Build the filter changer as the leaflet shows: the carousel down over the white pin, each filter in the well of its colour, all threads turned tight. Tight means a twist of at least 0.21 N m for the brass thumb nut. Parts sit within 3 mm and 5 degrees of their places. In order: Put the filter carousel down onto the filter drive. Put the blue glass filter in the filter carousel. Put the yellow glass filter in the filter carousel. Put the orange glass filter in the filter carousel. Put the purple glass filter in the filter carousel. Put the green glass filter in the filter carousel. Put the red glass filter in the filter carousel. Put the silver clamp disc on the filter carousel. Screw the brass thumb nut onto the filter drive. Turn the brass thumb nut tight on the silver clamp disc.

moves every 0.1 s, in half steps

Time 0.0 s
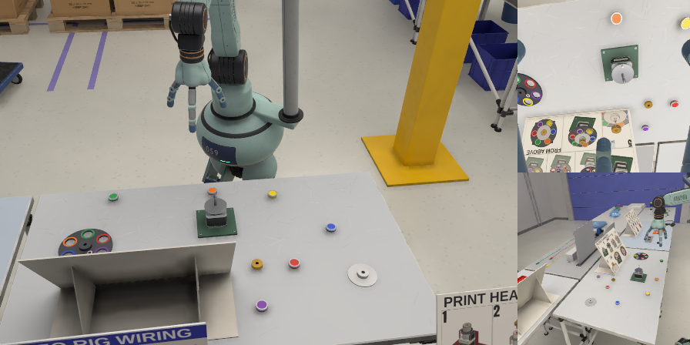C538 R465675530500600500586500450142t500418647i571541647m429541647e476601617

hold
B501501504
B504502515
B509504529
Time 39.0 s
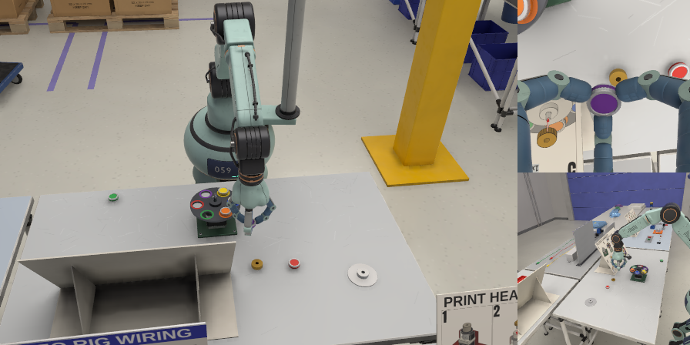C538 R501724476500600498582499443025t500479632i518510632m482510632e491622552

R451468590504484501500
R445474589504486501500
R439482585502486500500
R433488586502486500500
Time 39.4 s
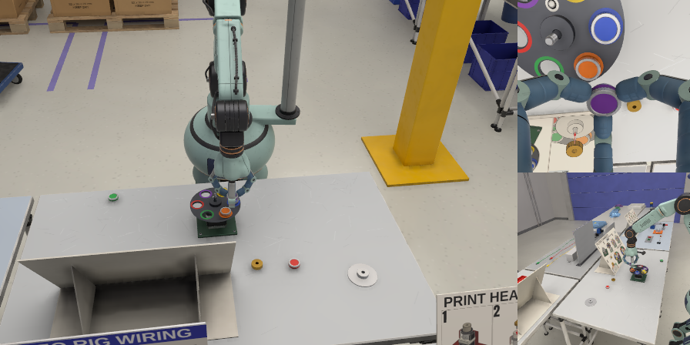C538 R488719495500600499588499453025t500479632i518510632m482510632e486610568

R430500581502488500500
R427510575502488500500
R433530566502490500500
R442546553502492500500
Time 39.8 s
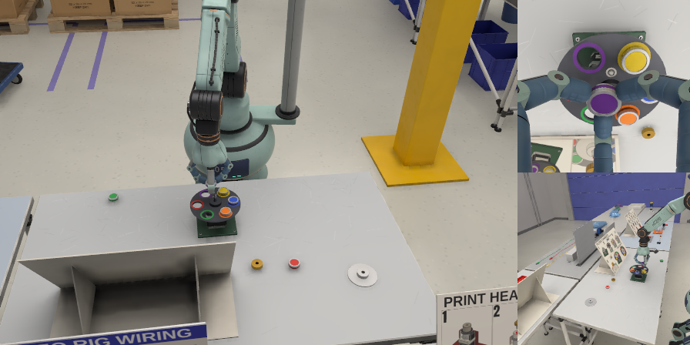C538 R473723511501600499592499460025t500479632i518510632m482510632e482605579

R465550530
R488546510
R498528502502500502500
R500508500
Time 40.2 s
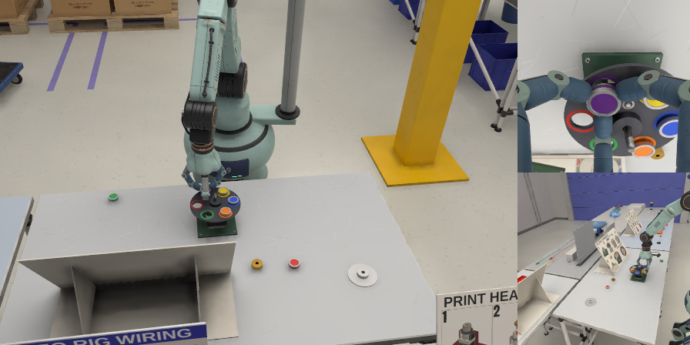C538 R470731514500600500592500461025t500479632i518510632m482510632e480607576

hold
hold
R500504500
R500508498
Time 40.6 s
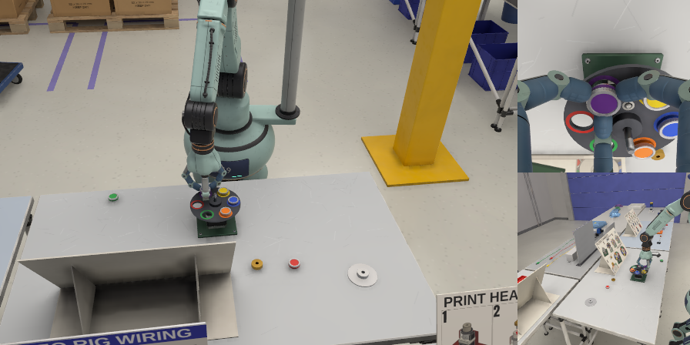C538 R470731514500600500592500461025t500479632i518510632m482510632e480607576

R500512498
R500512500t500503499i495497498m506496497
R500508500t500501500i498499499m502499499
R500504500t500499500i501501500m499501500
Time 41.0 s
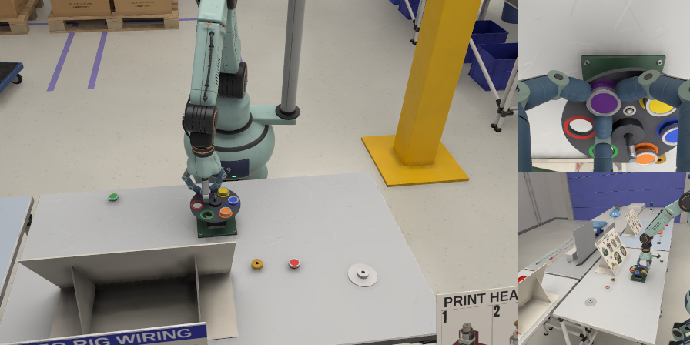C538 R470733514500600500592500461026t500479632i519510632m482510632e480607574

Rt500497500i503502500m497502500
Rt500496500i503502500m496502500
Ri503502500
Rt500497500
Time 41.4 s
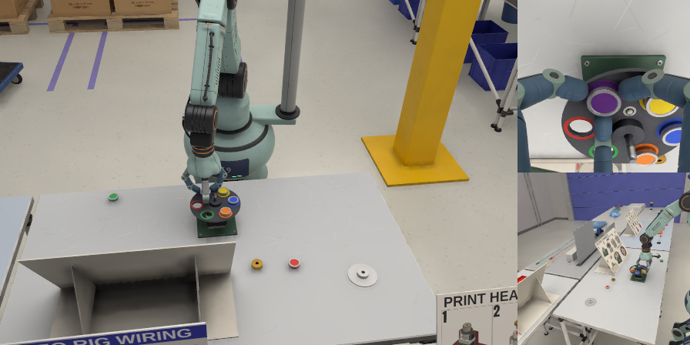C538 R470733514500600500592500461032t500476631i521511631m479511631e480607574

R500500500i502501501m498501501
R500484500i502501501
R498466500m498502501
R485464503t500500501m499501501
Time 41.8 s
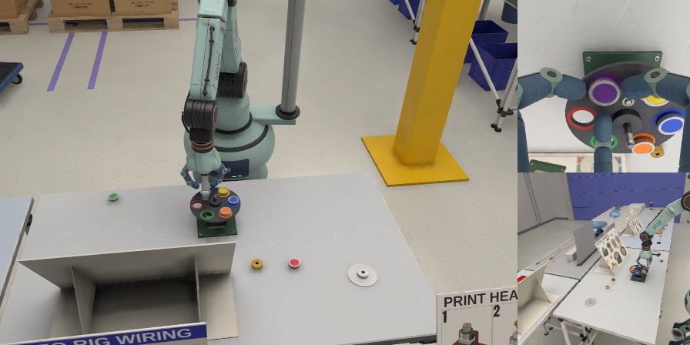C538 R470729514500600500592500461036t500474631i523512632m477512632e480606576

R466476507
R438492512t500500501
R417504515
R402512520i500501501
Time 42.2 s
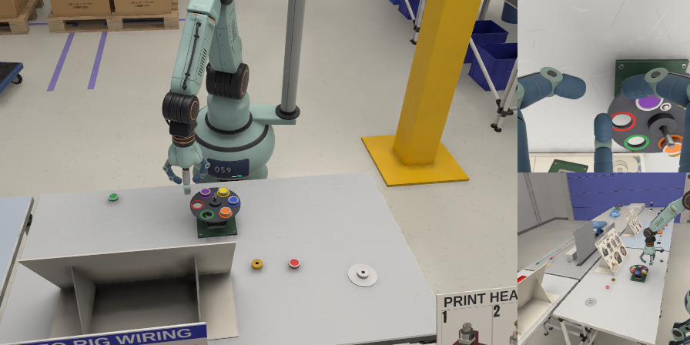C538 R455727517501600500592499461036t500474633i523513632m477513633e477606579

R400518520
R400520520
R402524520
R402526520
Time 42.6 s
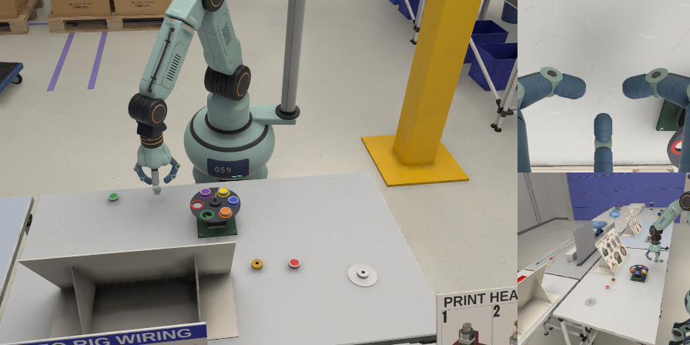C538 R433732522501600500592499461037t500474633i523514633m477513633e469608575

R400528518
R402530519
R404532519
R406536519
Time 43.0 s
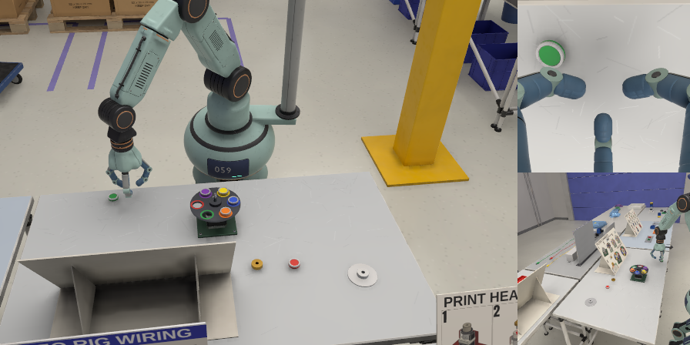C538 R412739526501600500592499461037t500474633i523514633m477513633e458613570

R415538517
R436538513
R460532508
R481518504
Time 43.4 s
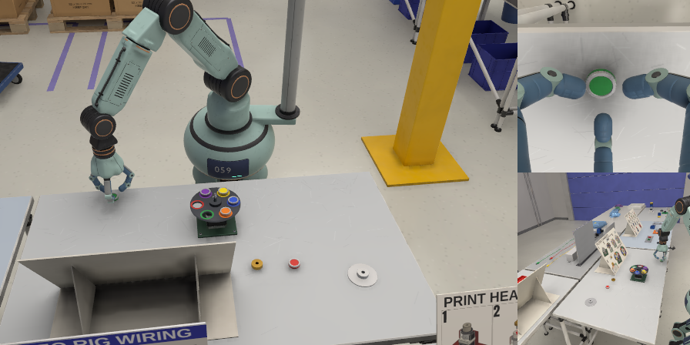C538 R400746529501600500592500461037t500474633i523514633m477513633e448620566

R496506501
hold
hold
R500510500
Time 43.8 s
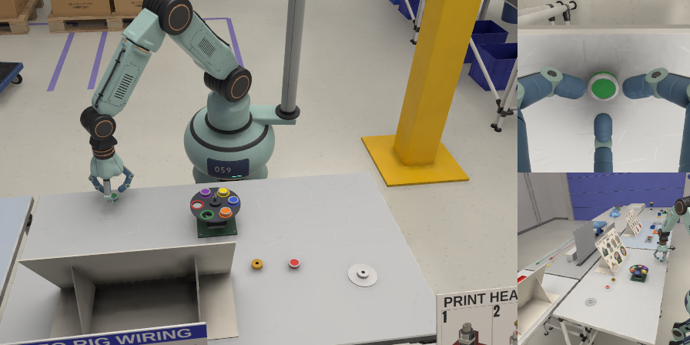C538 R400746529500600500592500461037t500474633i523514633m477513633e447620566

R500520502t500505500i496497500m505498500
R500524500
R500520500i496497500
R500512500t500503500i495497500m504497500
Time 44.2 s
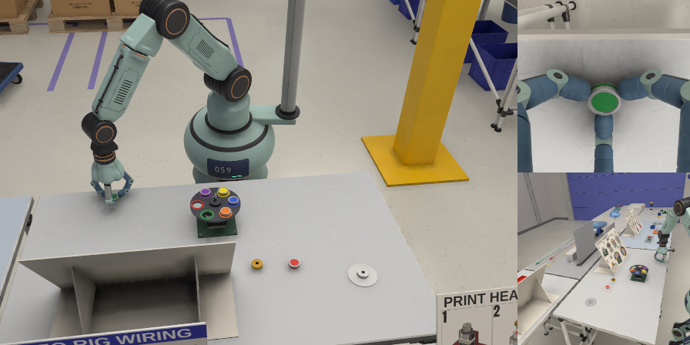C538 R400751529500600500592500461028t500478633i519511633m481511633e445622565

Rt500498500i499500500m501500500
Rt500500499i497498498m504498498
Rt500503497i494497495m507496495
R500502500t500505497i492496495m508495495
Rm507496496
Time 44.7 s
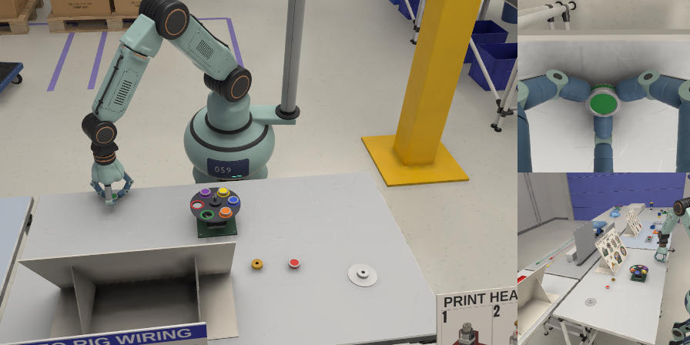C538 R400751529500600500592500461025t500479632i518510632m482510632e445622564

R502498500
R505482497
R514466493
R536454483
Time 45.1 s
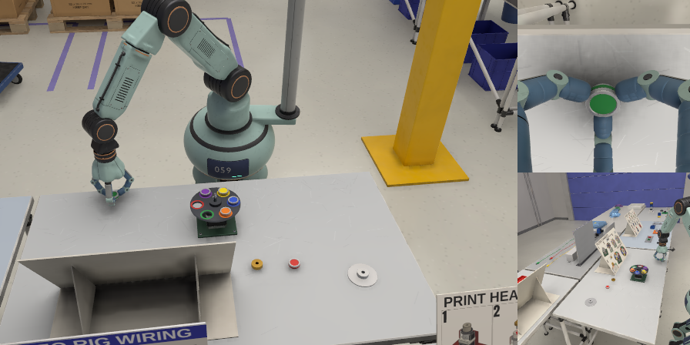C538 R401748528500600500592500461025t500479632i518509631m482509632e447620566

R559450471
R575450464
R580452461
R584454458
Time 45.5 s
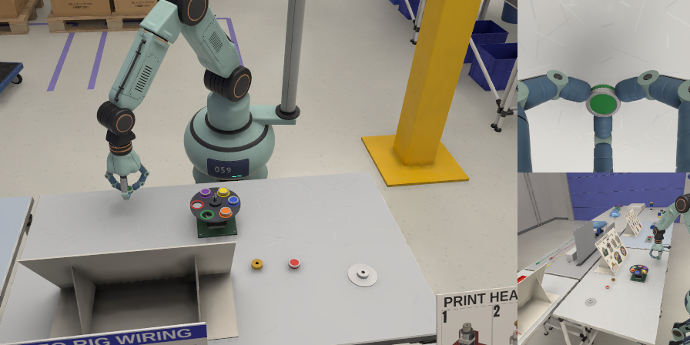C538 R416737521499600500592501461025t500479632i518509631m482509632e459614569

R584458458
R584460458
R587462457
R587466457
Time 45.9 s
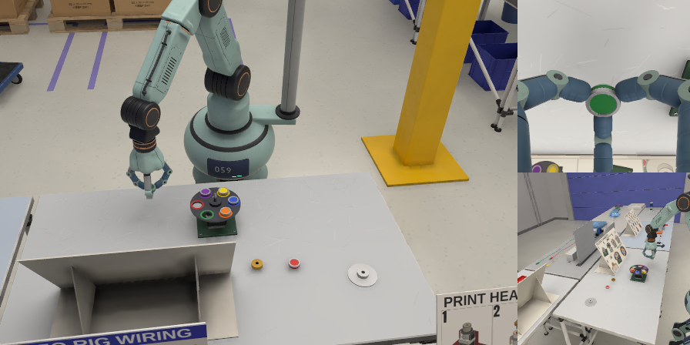C538 R435728511499600500592501461025t500479632i518509631m482509632e469610571

R589468457
R589470455
R589476455
R591486456
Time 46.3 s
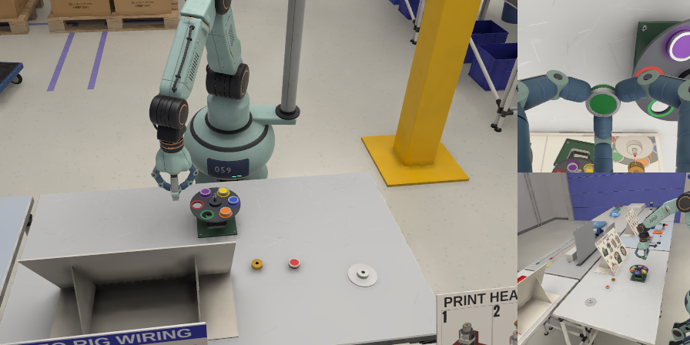C538 R454722502499600500592501461025t500479632i518509631m482509632e475609571

R591496454m508497496
R578516461
R562536468
R535546481
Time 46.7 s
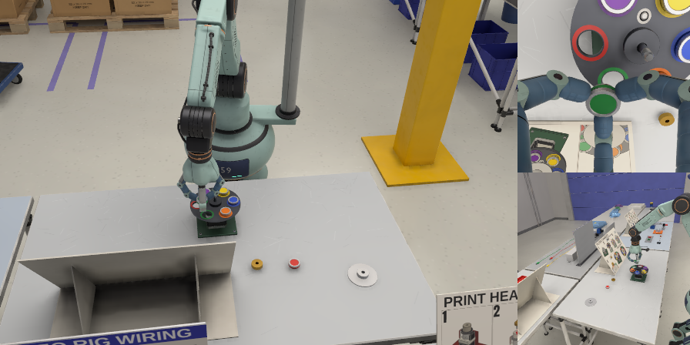C538 R471724493499600500592501461025t500479631i518509631m482510632e480612565

R513544495
R502526500
hold
R498500500
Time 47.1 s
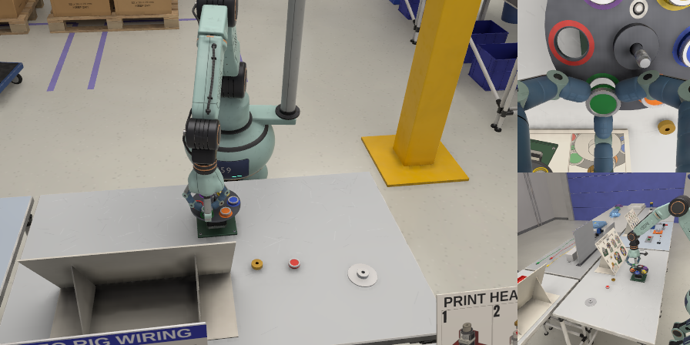C538 R473730492500600500592500461025t500479631i518509632m482510632e480614561

hold
R500500500500502500500
hold
R500502500
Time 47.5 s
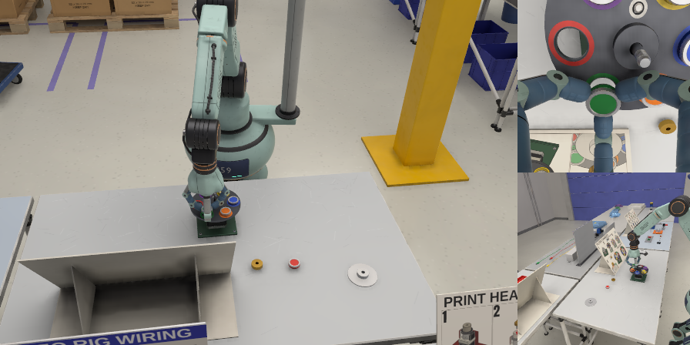C538 R473731492500600500592500460025t500479631i518509632m482510632e480614561

R498508500
R498512500
R500514500
R500512500t500502499i496499499m504499498
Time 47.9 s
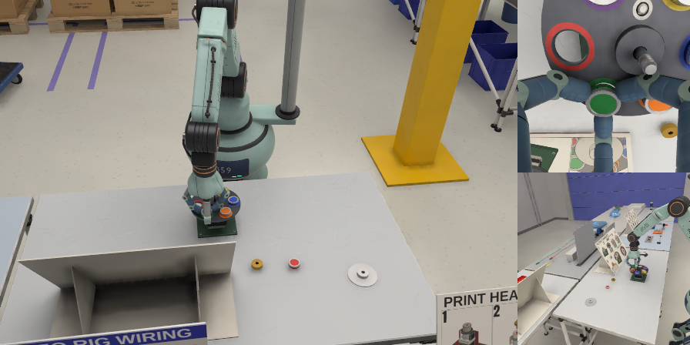C538 R473733492500600500592500460025t500479631i518509632m482510632e480615560

R500506500t500501500i499500500m501500500
R500504500t500498500i502501500m498501500
Rt500495500i504502500m496502500
hold
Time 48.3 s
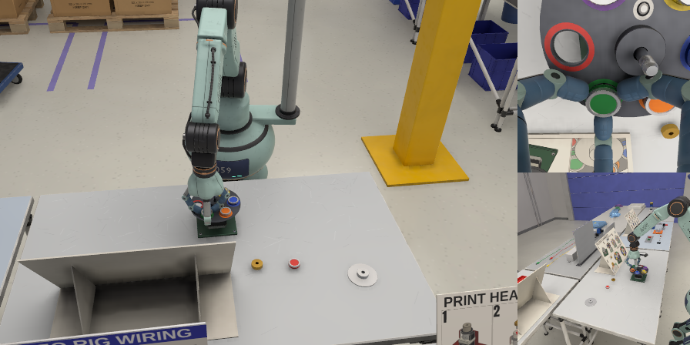C538 R473733492500600500592500460030t500476631i520510631m480511631e480615560

hold
hold
R500484502i502501501m498501501
R502466500i502502501
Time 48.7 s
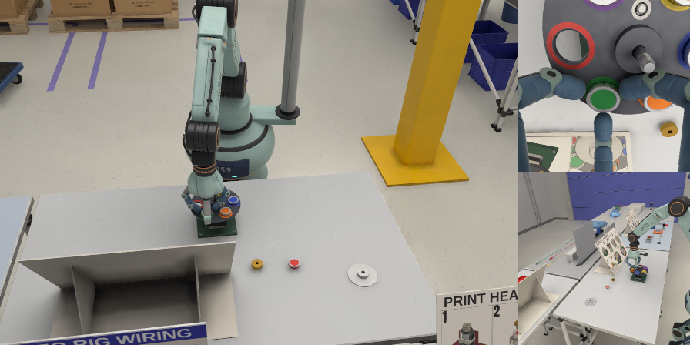C538 R473731492500600500592500460035t500474632i522512632m478512632e480615561

R518464491m499501501
R537476481t500500501
R564494468i500501501
R584508458
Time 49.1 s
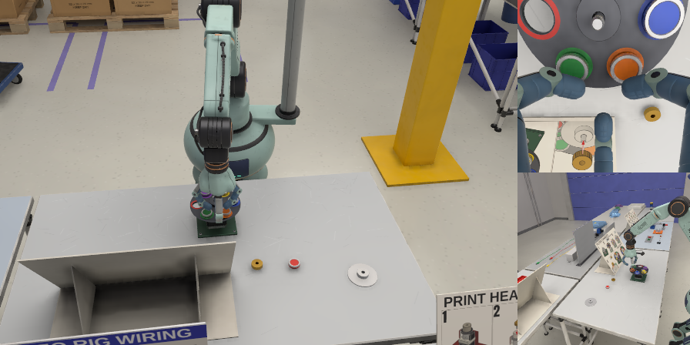C538 R483727487500600500592500460036t500474632i523513632m478513632e483615561

R593516454m499501500
R595522454
R595526454
R593528454
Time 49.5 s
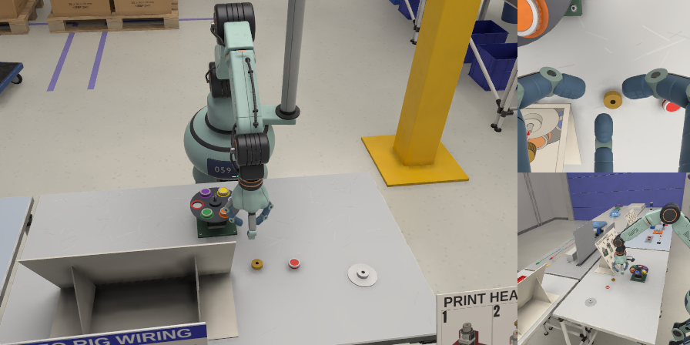C538 R504732477500600501592501460037t500474633i523513633m477513632e491622551

R593532454
R593536456
R589538457
R582542460
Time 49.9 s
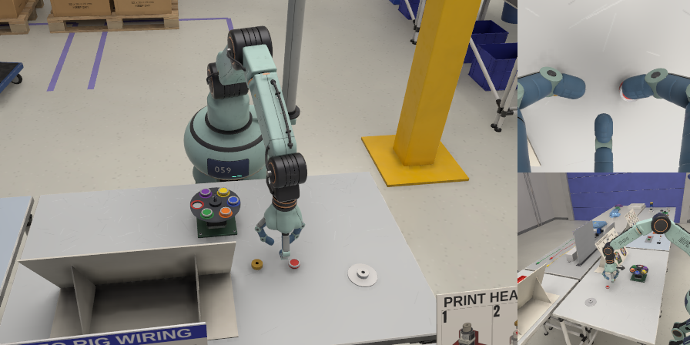C538 R524740467500600501592501460037t500474633i523513633m477513632e501634542

R559540469
R539534481
R518520491
hold
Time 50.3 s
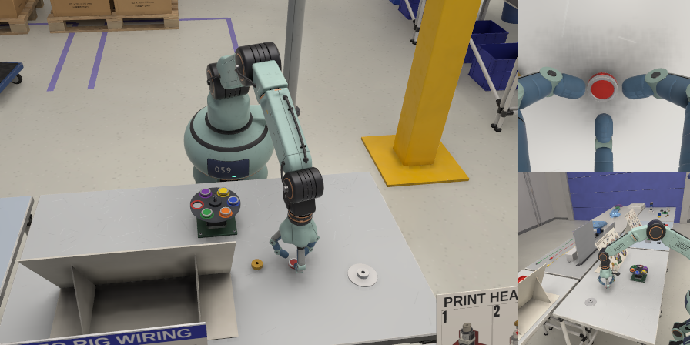C538 R531746464500600501592500460037t500474633i523513633m477513632e506643537

hold
hold
hold
hold
R498510498
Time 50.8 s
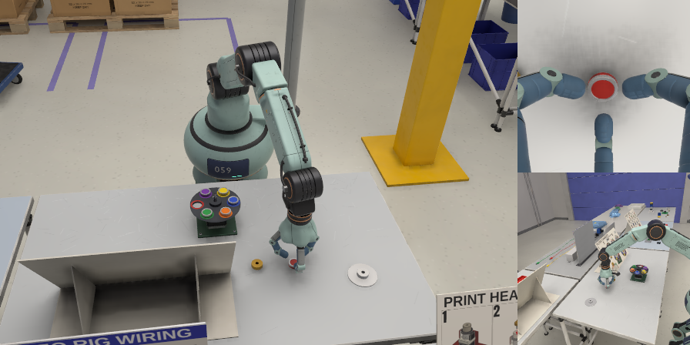C538 R531746464500600500592500460037t500474633i523513633m477513632e506643537

R498520498t500505500i496497500m504498500
R498524498
R500520500i496497500m504498500
R500512500t500503500i495498500m504497500
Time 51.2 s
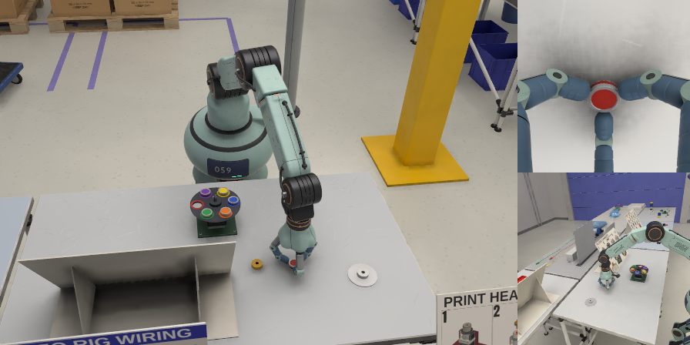C538 R531751464500600500592500460029t500478633i519511633m480512632e506645536

Rt500498500i499500500m504497500
Rt500499499i498499498m502499499
Rt500502498i495497497m504498497
Rt500505497i493496495m505497496
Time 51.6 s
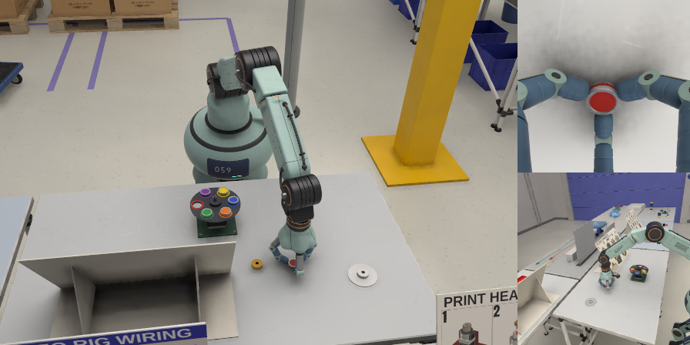C538 R531751464500600500592500460027t500477632i518510632m482510632e506645536

Rt500503498i495497497m504498497
R500498502t500503499m504498498
R493482505
R484464509
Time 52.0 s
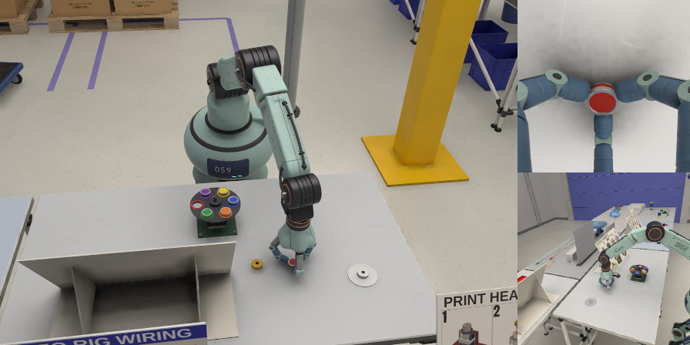C538 R530750464500600500592500460026t500478632i517510632m482510632e506644536

R461450522
R439444536
R423442545t500504498i495496497m505497497
R418446550i494496497m506497497
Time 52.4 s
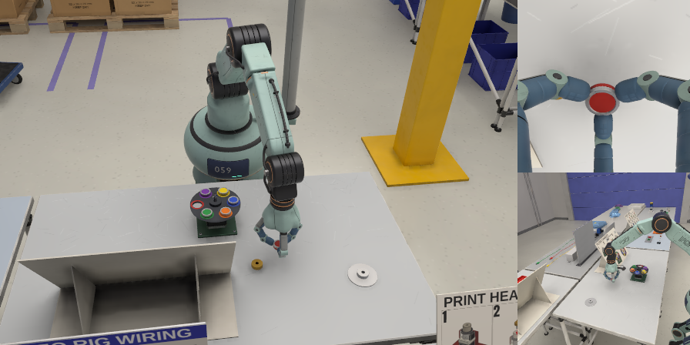C538 R519738471501600500592499460026t500478632i517510632m482510632e499631544

R414450552t500505498
R414454550
R412456551
R411460555i494496496
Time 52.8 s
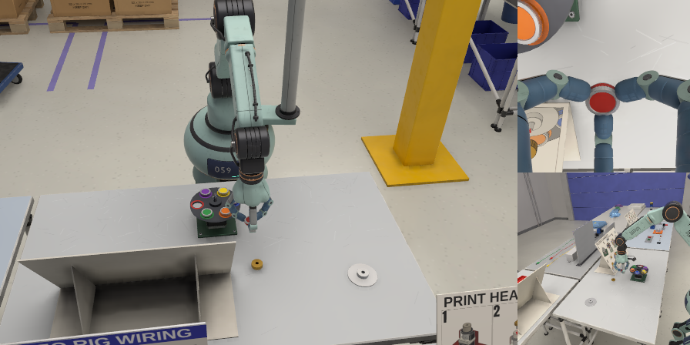C538 R500728482501600499592499460025t500478632i518509632m482510631e490618556

R411464553
R407468552
R407478554
R409490555
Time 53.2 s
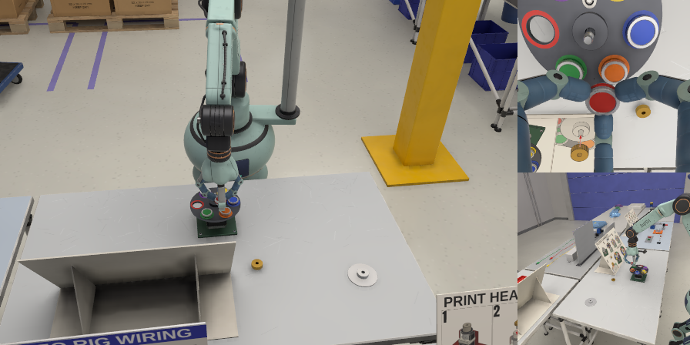C538 R480721494501600499592499460025t500478632i517509632m482510631e483611568

R419510546
R435532538
R463546521
R486546507
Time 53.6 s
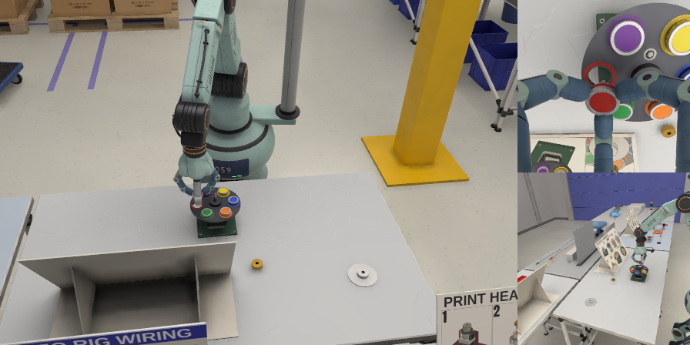C538 R466727502501600500592499460025t500478632i517509632m482510631e478609570

R498530502
hold
hold
hold
